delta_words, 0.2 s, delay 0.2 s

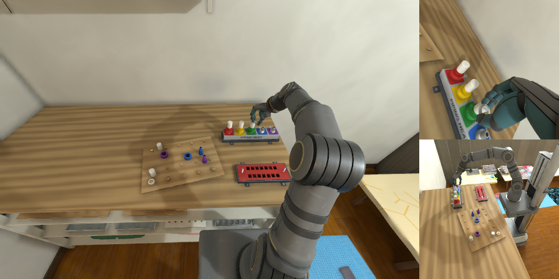R 213 449 553, 0 100 1, -44 -1 90, 17, tips 12 24 104, 20 53 105, 6 55 106. Base. Camera 583, 0 72 70, 100 0 0

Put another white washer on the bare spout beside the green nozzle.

R right 52 down 36 away 30 cw 3 close 15t500510497i499496499m500493498 B500500500
